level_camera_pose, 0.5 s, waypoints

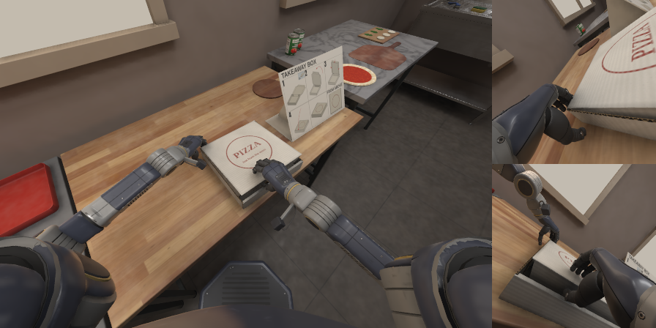R 50 519 318, -34 81 47, -47 -58 66, 39, tips 15 20 124, 21 73 125, 4 74 125, -12 74 122, -27 76 110. L -188 569 471, 8 94 33, -22 34 -91, 50, tips 15 -15 125, 21 -79 126, 4 -80 125, -13 -80 122, -27 -81 109. Base. Head 0 54. Camera 603, 0 81 59, 100 0 0
R513630329466581547453442566039t500500500i500500500m500500500r500500500l500500500 L453642368508594533478534409050t500500500i500500500m500500500r500500500l500500500 B500500500 E500500

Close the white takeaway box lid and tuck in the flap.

R512629329476591534447458574073t502482500i500517500m500517500r500517500l500513499 L454642368509594533477534409048i501503499l500501500
